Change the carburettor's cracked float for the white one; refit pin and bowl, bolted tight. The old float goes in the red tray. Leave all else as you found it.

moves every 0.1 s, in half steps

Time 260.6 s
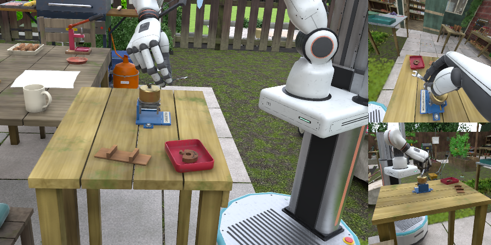C524 R490586524538591483471494405006t521553677i534582678m509579678r486561579l469559573e564487568

R511506499507498519500
R514506502507488521500
R513506504506482520500
R510504502505494513500
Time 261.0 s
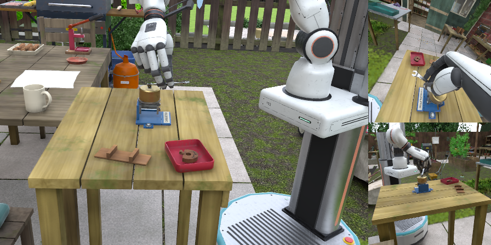C524 R492588524527595488477494403006t522553677i534582678m509579678r486561579l469559573e569483566

R505502493503512510500
R502500486502528508500
R502502486504530507500
R506502495504512512500
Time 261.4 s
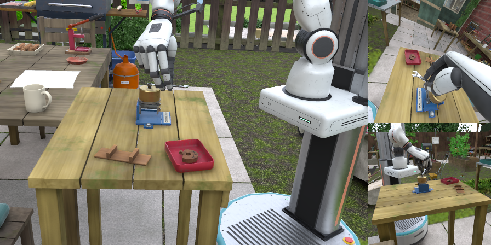C524 R491589523519597488466495406006t522553677i534582678m509579678r486561579l469559573e577480566

R510504502505490513500
R511506503507484517500
R511508503507488517500
R510504502504494512500
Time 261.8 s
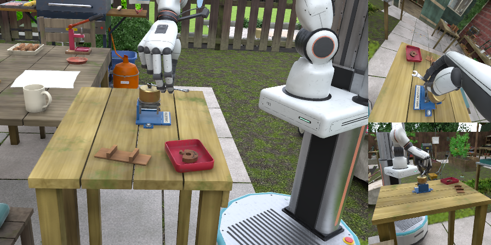C524 R492591523507600494472496404006t522553677i534582678m509580679r486561579l469559573e581478565

hold
hold
hold
R502498504496498500500
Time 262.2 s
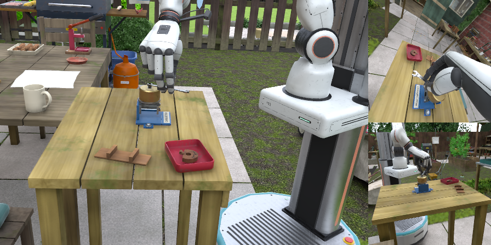C524 R492591523505600494473496404006t521553677i534582678m509580679r486561579l469559573e582477565

R500500504493498499500
R497502499502504495500
R495500494510510493500
R498498492509506495500
